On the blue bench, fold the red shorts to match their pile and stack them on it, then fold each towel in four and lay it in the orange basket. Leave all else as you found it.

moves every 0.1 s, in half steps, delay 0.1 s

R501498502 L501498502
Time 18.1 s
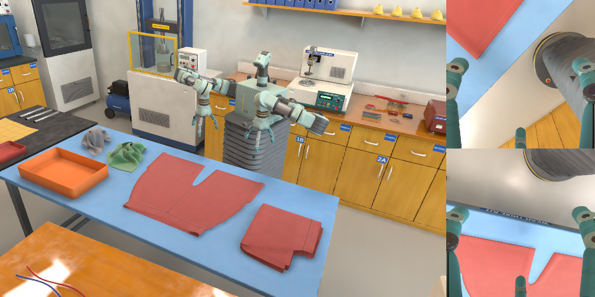C530 R485695647500600500574500433142t500418647i571541647m429541647e450637708 L559690604500600500426500567142t500582647i571459647m429459647e624650583

L498488488498506501500
L495474464496514501500
L492458437492522502500
L490446419490530503500
L488438405487534504500
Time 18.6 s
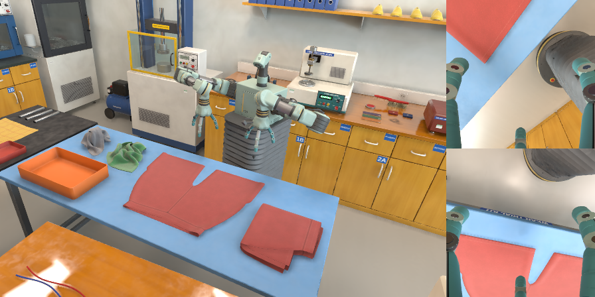C530 R485695647500600500574500433142t500418647i571541647m429541647e450637708 L559687598499600498431501572142t500582647i571459647m429459647e624648584

L487432397487538504500
L487430389485540505500
L485426385485542505500
L486426380485544505500
L486424380484544503500
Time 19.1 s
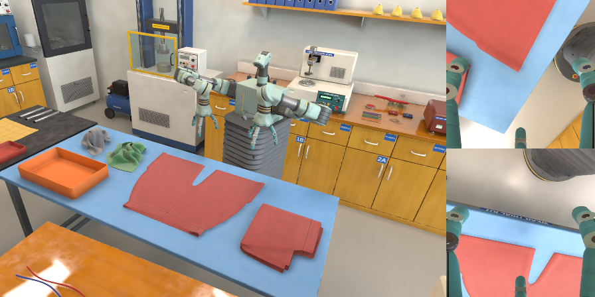C530 R485695647500600500574500433142t500418647i571541647m429541647e450637708 L556674576495599491451505587142t500582647i571459647m429459647e625639587

L487424382484544503500
L485424385484542503500
L487428389485542505500
L487432395485540505500
L489436403487536504500
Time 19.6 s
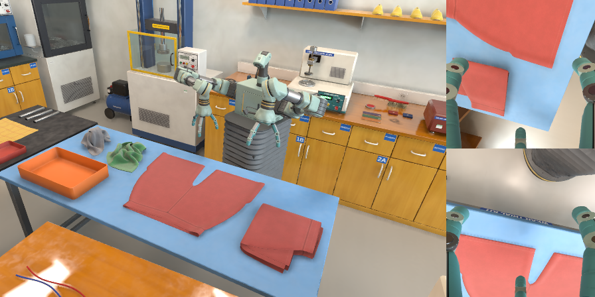C530 R485695647500600500574500433142t500418647i571541647m429541647e450637708 L553660553488598484477513597142t500582647i571459647m429459647e620630589

L490442411487532504500
L492454431489524504500
L495470459492516502500
hold
hold
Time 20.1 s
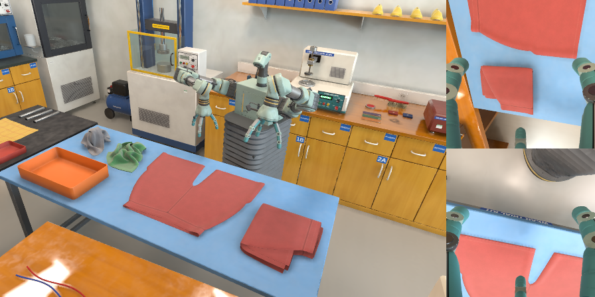C530 R485695647500600500574500433142t500418647i571541647m429541647e450637708 L551651538483597481495518598142t500582647i571459647m429459647e610625591

hold
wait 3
L500496506
L500494506
hold
L500496506
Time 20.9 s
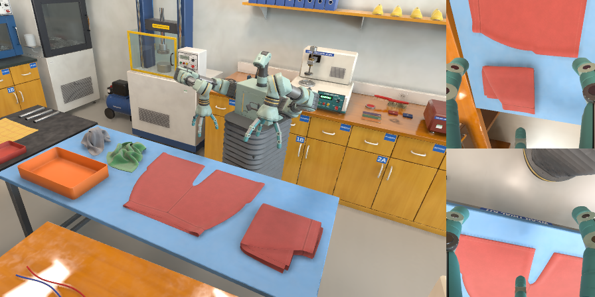C530 R485695647500600500574500433142t500418647i571541647m429541647e450637708 L551651538483597480495519598142t500582647i571459647m429459647e609625591

hold
hold
hold
L499496504 B502499499
B508496495
B517491490
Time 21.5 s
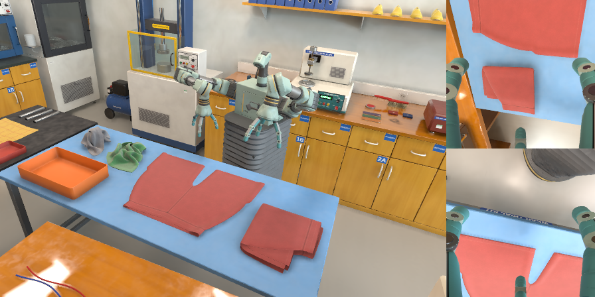C530 R485695647500600500574500433142t500418647i571541647m429541647e449637708 L550651538482596480495519598142t500582647i571459647m429459647e609624591

B527486484
R490502501 B535481478
B543477473
B549473470
B553471468
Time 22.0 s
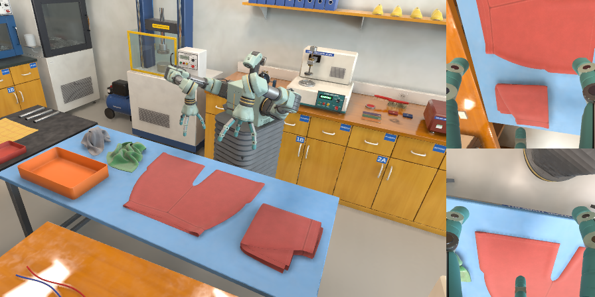C530 R462695647500600500569500428142t500418647i571541647m429541647e434637710 L520651534481597482502519598142t500582647i571459647m429459647e586624584

B554470467
B553470467
B551471468
B548473470
B543477473
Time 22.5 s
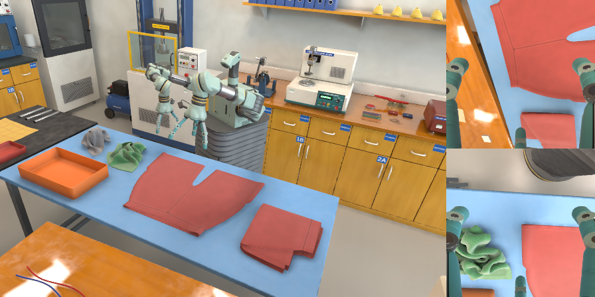C530 R427695651500600500561500421142t500418647i571541647m429541647e406637717 L472651532480597484513519597142t500582647i571459647m429459647e544624575

B536481478
B527486483
B517491489
B508496495
hold
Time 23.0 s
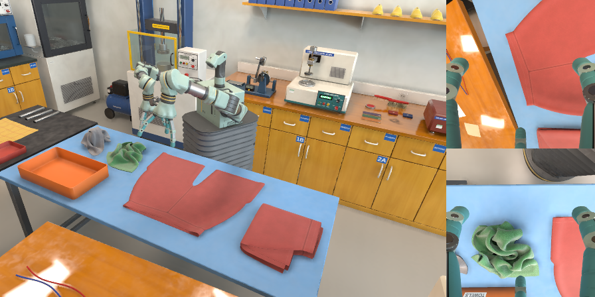C530 R407695655501600500556500417142t500418647i571541647m429541647e389636723 L444651534479597485519519596142t500582647i571459647m429459647e517624571

hold
hold
hold
hold
hold
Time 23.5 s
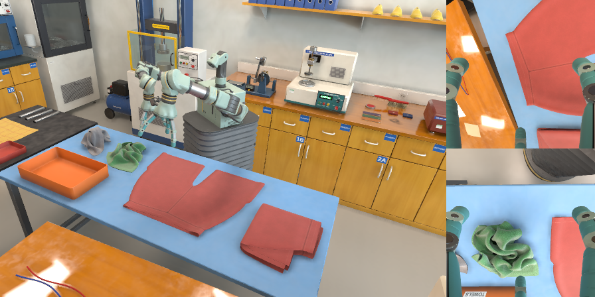C530 R408695655500600500556500417142t500418647i571541647m429541647e389637723 L445651534478597485519519596142t500582647i571459647m429459647e515624571

hold
hold
hold
hold
hold
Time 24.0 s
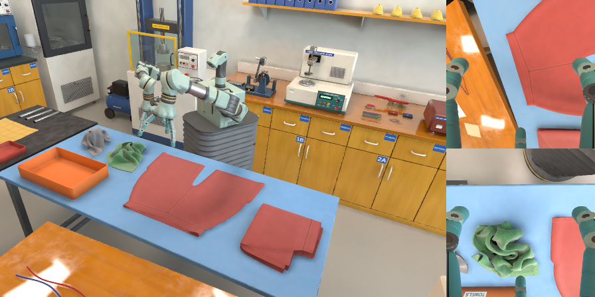C530 R408695655500600500556500417142t500418647i571541647m429541647e388637723 L445651534478597485519519596142t500582647i571459647m429459647e515624571

R508498493500496500500t500501500i499500500m501500500 L491500505500492500500t500499500i499501500m501501500
R516498484500492500500t500507502i491495503m509495503 L484504503501484502500t500493502i491505503m509505503
R525498475500488500500t500503500i497499500m503499500 L476508504503478501500t500497500i497502500m503502500
R528500470500486500500t500506502i492495503m508495503 L472512503503474501500t500493502i491505503m509505503
R530502469500486500500t500517503i478487504m522487504 L469516502503472501500t500482503i477513504m523513504
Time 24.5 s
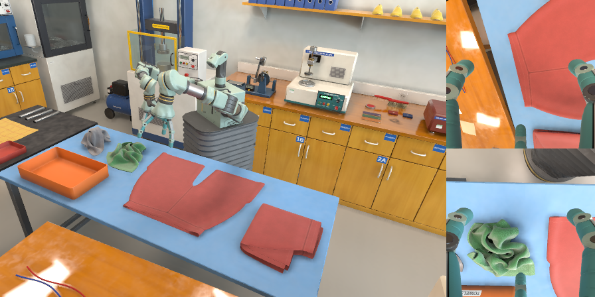C530 R410695652500600500559500419137t500423648i566538648m434538648e389636720 L443652534479597484512518598137t500577647i566462648m434462648e513625571

R530502469500484500500t500502499i499499498m501499498 L467520502503468501500t500498499i499501499m501501499
R530504469498484501500t500498498 L467526502503466501500t500502498i504498497m496498497
R531504467498482501500t500495497i508505496m492505496 L465530503503466501500t500505497i508495496m492495496
R531506465498482501500t500501499i501500498m499500498 L465536503503464503500t500499499
R532508464500482500500t500506499i497498499m503498499 L466540500503464503500t500494499i498501499m502501499
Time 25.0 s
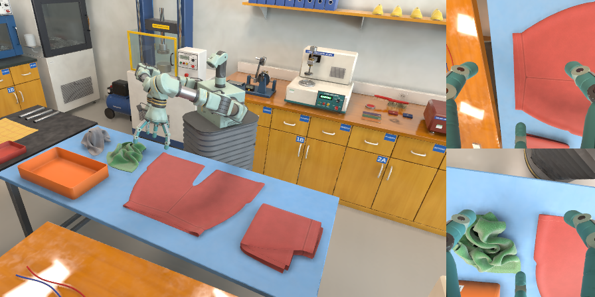C530 R416696646500600500567500426128t500427647i562536647m438536647e391636713 L436657533482597482490516598126t500572647i561465647m439465647e506627572

R531510467500480500500t500507500i497498500m503498500 L466546500503462503500t500494499i497502499m503502499
R531512467500480500500i496498500m504498500 L466550499503462501500t500494500
R530512469500480500500i496498500m504498500 L468554500503460501500t500497500i496502500m504502500
R528514470499480498500t500505500i496498500m504498500 L468558500503460503500t500495500i496503500m504503500
R527516472497480499500t500508500i496498500m504498500 L470562499503460503500t500494500i495503500m505503500
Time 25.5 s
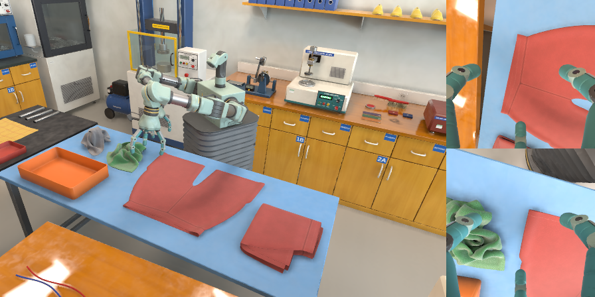C530 R421699639500600501576501436114t500435647i556532647m444532647e394637704 L430666532486597480466514593114t500564647i557467647m443467647e500632573

R527518472497480499500t500509500i493496500m507496500 L472568497503460503500i496502500m504502500
R525518475498480501500t500507500i496497500m504498500 L473570496503460503500t500494500i495502500m505502500
R524518475500480500500t500506500i493496500m507496500 L473572496503460503500t500493500i495503500m505503500
R522520478500480500500t500505500m504497500 L475572495503460503500t500494500
R519520481500480500500t500505500i493496500m507496500 L479574494504460501500t500494500i496503500m504503500
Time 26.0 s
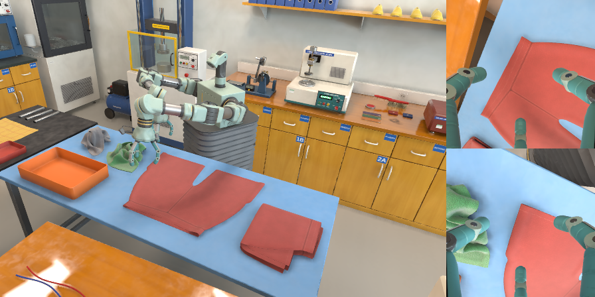C530 R426702633500600500584500447095t500446647i549528647m451528647e397639697 L424680531489597479442510581097t500554646i550471646m450471646e493639572

R518522484498482501500t500505500 L481574494504462501500t500495500i495503500m505503500
R516524484498486501500t500506500i496498500m504498500 L484574495503462501500t500494500i492504500m508504500
R515528487t500504500i496498500m504498500 L485574494503466501500t500495500i495502500m505502500
R515534487t500504500i496498500m504497500 L485574494501470502500t500496500i496502500m504502500
R513538489500498500500t500505500i496497500m504497500 L487576494501480502500t500496500i496503500m504503500
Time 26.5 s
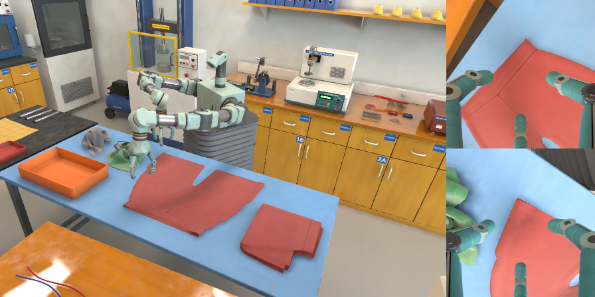C530 R429708629500600500589500455080t500454647i542524647m458524647e398642693 L420695529494598480423508564080t500546646i542475646m458475646e487648573

R512544492t500505500i496497500m504497500 L489578493t500495500i496503500m504503500
R510544492t500505500i496497500m504498500 L492582494t500495500i496503500m504503500
R508546493t500505500i496498500m505498500 L492584496t500495500i496502500m504502500
R507544496i495498500m505498500 L494582496t500496500i496502500m504502500
R506540498i498499500m502499500 L496576495i496502500m504502500
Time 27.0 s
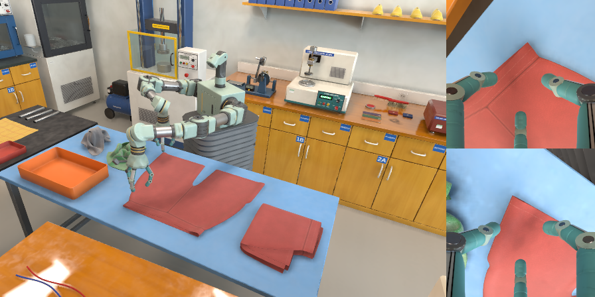C530 R431716627500600500590500456066t500461647i536521647m464521647e399648689 L418711527494598480419507558067t500539647i537479647m463479647e483657574

R504528499t500509497i489494497m511494497 L499552498t500497500
Rt500500499i498499500m502499500 L501528502t500489498i487508497m513508497
R503504501t500498500 Lt500501500i498501500m502501500
L504500505t500503500
hold
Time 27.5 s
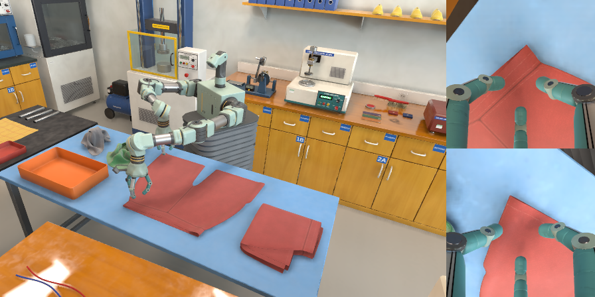C530 R432721626500600500590500456057t500463646i532518646m468518646e399652688 L417720526494598480419507558052t500534646i529483646m471483646e482663574

hold
hold
hold
R501496504
R502494506 L506494504
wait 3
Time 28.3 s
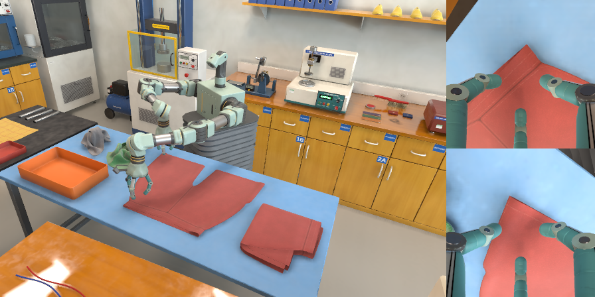C530 R432721627500600500590500456059t500462646i532519647m468519647e399652688 L417720526494598480419507558059t500538646i532481646m468481646e482663574

hold
R499500504 L502500506
R501504504 L502504506
R501510504 L502508506
R501512502 L501510504
R501514502 L501512504
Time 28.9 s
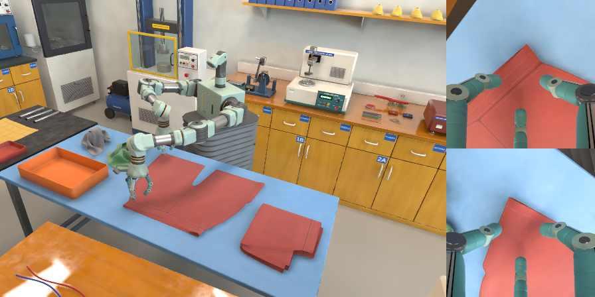C530 R432722627500600500590500456059t500462646i532519647m468519647e399652688 L417721526494598480419507558059t500538646i532481646m468481646e482664574

R501512502 L501512504
R501512502 L504514505
R501512502 L504512505
R501514502 L504514505
R501514502 L503512503
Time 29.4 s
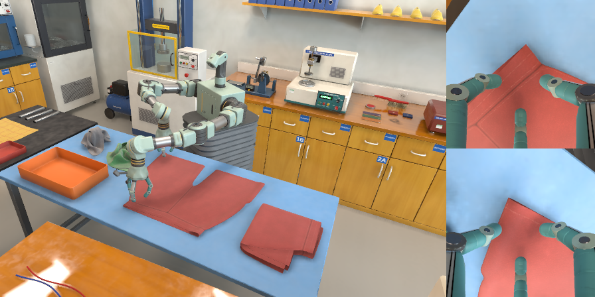C530 R432725627500600500590500456059t500462646i532519647m468519647e399654688 L417724526494598480419507558059t500538646i532481646m468481646e482665574

R501514502 L501512504
R501514502 L501512504
R501512504 L501512504
R501512504 L503512503
R501512504 L504512505
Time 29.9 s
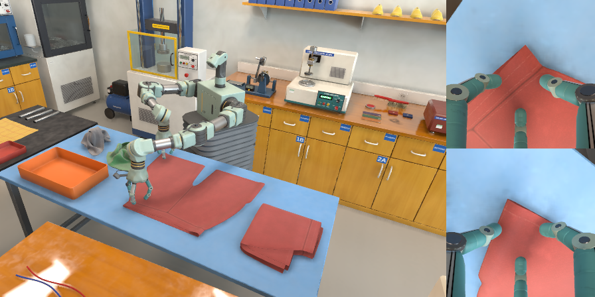C530 R432728626500600500590500456059t500462646i532519647m468519647e398656687 L417727526494598480419507558059t500538646i532481646m468481646e481667574

R501512502 L504512505
R501514502 L502514506
R501512502 L501512504
hold
R499504503 L502502506
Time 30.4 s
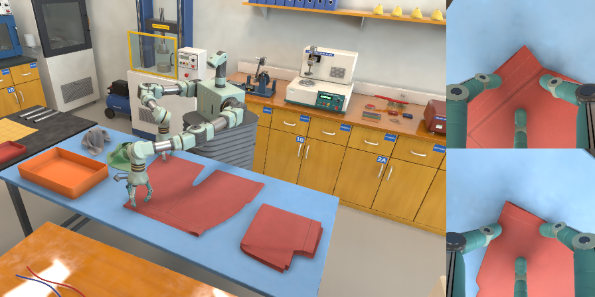C530 R432731626500600500590500456059t500462646i532519647m468519647e398658687 L417730525494598480419507558059t500538646i532481646m467481646e481669575

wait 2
R501498502
Lm500501500
hold
R501500502 L503500503
hold
R501502502 L503502503
Lm499501501
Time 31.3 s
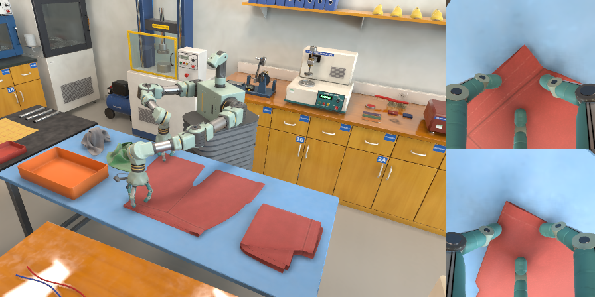C530 R432731626500600500590500456059t500462646i532519647m468519647e398659687 L417731525494598480419507558059t500538646i532481646m468481646e480669575

R501502504
hold
R501502502
R501502502t500502500i498499500m502499500 L501504504t500498500i498501500m501501500
Rt500510498i488493497m513493497 L501504504501500502500t500489498i486508496m513508496
Rt500520494i475486490m525486490 Lt500478493i473516488m527516488
Rt500525491i470482485m531482485 Lt500473489i467519482m534520482
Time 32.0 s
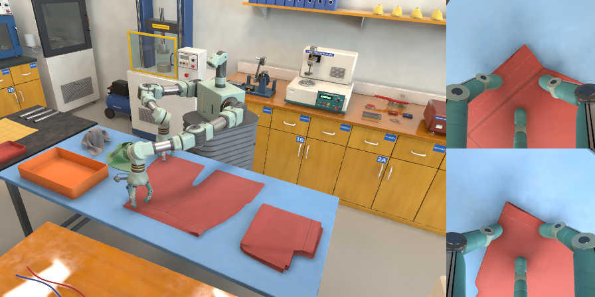C530 R432732626500600500590500456054t500465646i530517646m470518646e398659687 L417731526495598480419508558053t500535646i529483646m470482646e480670575

R501500502t500515495i482489492m518489492 Lt500483494i480511491m521512491
R501500504t500486506i517510508m483509508 Lt500518507i521488510m479488510
R501496504t500478508i524515511m476515511 Lt500524509
hold
Rt500488502i511507502m488507502 Lt500509501i510494502m489493502
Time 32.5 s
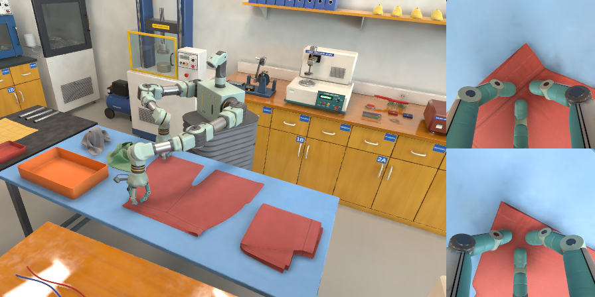C530 R432732626500600500590500456031t500475645i520511644m480511644e398660687 L417731525494598480419507558032t500526645i520489645m480489644e480670575

Rt500493500i507504501m492505501 Lm492495501
Rt500494500i506504501 L504502505t500503499m492495502
Ri506503501 Lt500504499m491495502
Rm495502501 Lm491495502
Rt500501500m495502501 Lt500501501m491495502
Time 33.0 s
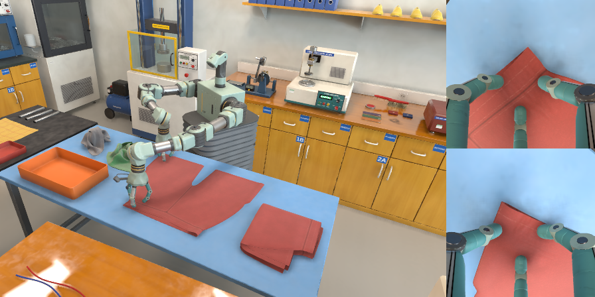C530 R432732626500600500590500456055t500463646i529517646m470518646e398659687 L416731525494598480419507558052t500535645i530483647m473484645e480670575

Rt500502500i505502501 Lt500499501m491495502
hold
Ri505502502 Lt500499501
Rt500501501 Lm492496503
hold
Rt500501500 Lm492497503
R501504502m497501501
Rm498500501 L503506503
Ri504501501
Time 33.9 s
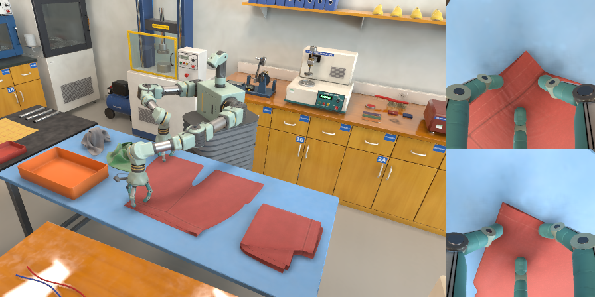C530 R432732626500600500590500456056t500465647i531518647m468519647e398659687 L417731526494598480419507558054t500535647i530483647m470482647e480670575

R501502504m499500500
Lm491497502
Rm499500500
R501504502 L504504505
hold
Rm500499500
R501502504 L505506503
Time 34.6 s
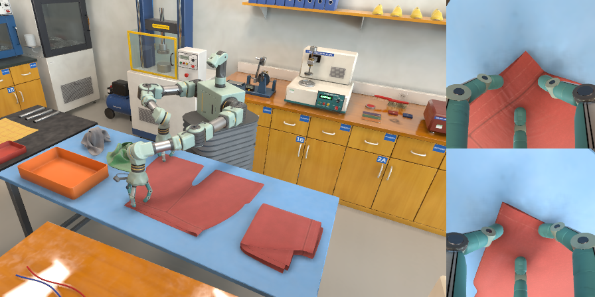C530 R432732626500600500590499456056t500465646i531518647m468518647e398659687 L417731526494598480419507558054t500535647i530483647m470482647e480670575

Rm500499501 Lm491498502
Ri503501501m501499501
R501504504 L504504505
hold
Rm501499500 L504506505
R501502504
hold
R501504504
Ri502501501 L504504505
Rm502499499
hold
R501502504 L503506503
hold
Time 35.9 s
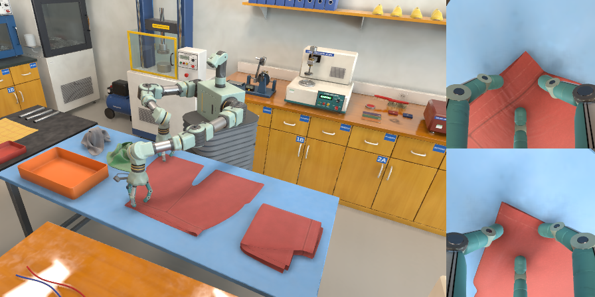C530 R432732626500600500590499456055t500465646i531517647m469517647e398659687 L417731526494598480419507558054t500535647i530483647m469482647e480670575

Rm501500500
R501504502 L504504505
Ri502502501
hold
L503506503m492498501
R499502504
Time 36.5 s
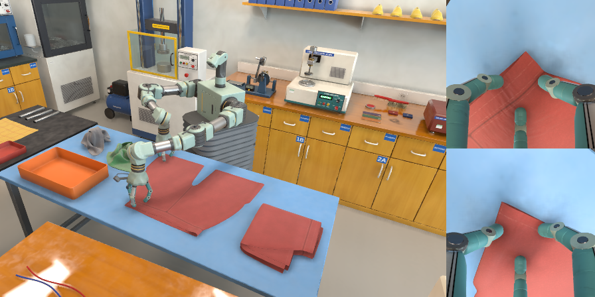C530 R432732626500600500590499456055t500465646i531517647m470517647e398659687 L417731526494598480419507558055t500535647i530483647m469482647e480670575

hold
Rm501501500 L504504505
R501504502
Lm493499502
L503506503
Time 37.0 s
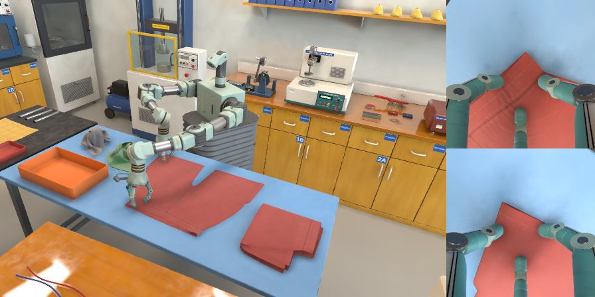C530 R432732626501600500590499456055t500465646i531518647m470518647e398659687 L417731526494598480419507558055t500535647i530483647m469482646e480670575

R501502504i501502501
L504504505
Rm501500500 Lm494498502
R501504502 L504506505
hold
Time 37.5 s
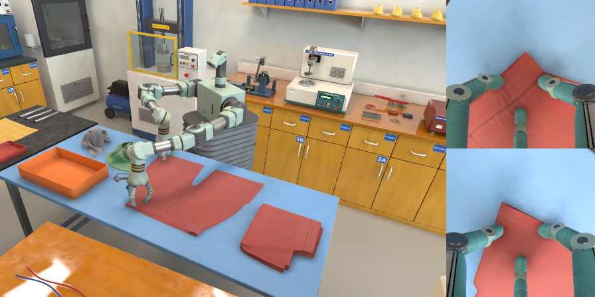C530 R432732626500600500590499456055t500465646i530518647m470518647e398659687 L417731526494598480419507558055t500535647i530483647m469482646e480670575

hold
hold
L503504503m494499502
R501502502
L503506503
R501504502m501499500
hold
Ri501501500 L503504503
hold
hold
R501502504 L501506504
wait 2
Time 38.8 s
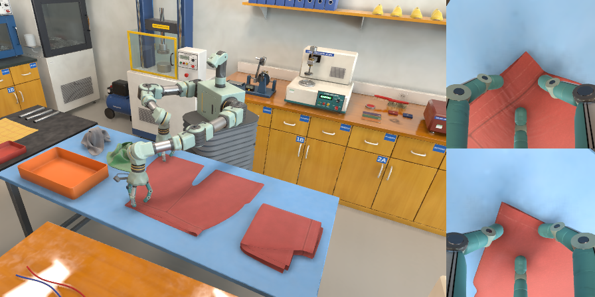C530 R432732626500600500590499456055t500465646i531517646m470517646e398659687 L417731525494598480419507558055t500535647i530483647m469483647e480670575

R501504502 L504506505
hold
Ri501502501 Lm495499501
L503504503
hold
